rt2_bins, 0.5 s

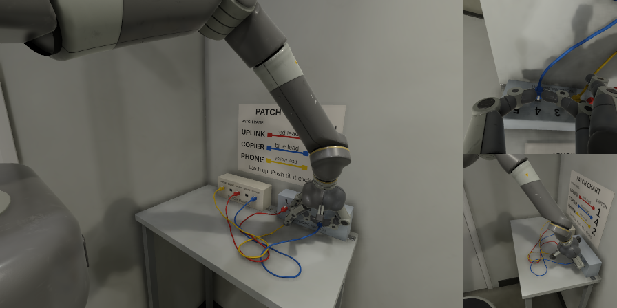R 770 -70 57, 40 11 -91, -20 98 3, 7, tips 0 -18 159, 30 95 176, 0 13 161, -30 96 176. Camera 126 -241 421, 75 62 -23, 64 -77 1

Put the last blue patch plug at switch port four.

0 133 129 128 131 128 128 255 128 131 126 128 128 128 128 124 125 128 128 128
